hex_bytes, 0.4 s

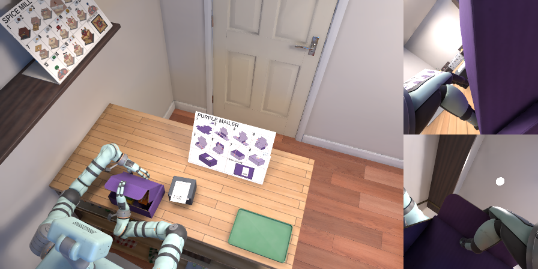R -404 1366 779, 8 -6 100, 0 -100 -6, 22, tips 12 23 104, 18 59 105, 4 56 104. L -367 1493 898, 25 97 -9, -91 26 32, 81, tips 12 9 104, 18 -89 104, 3 -90 106. Base. Camera 2446, -2 79 62, 100 3 0

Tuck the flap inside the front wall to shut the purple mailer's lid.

83378B8108008008000007FF6C68028019B47BB7FF9B57DC80080080080080080000080D80E7F38017F07F3800800800800800800
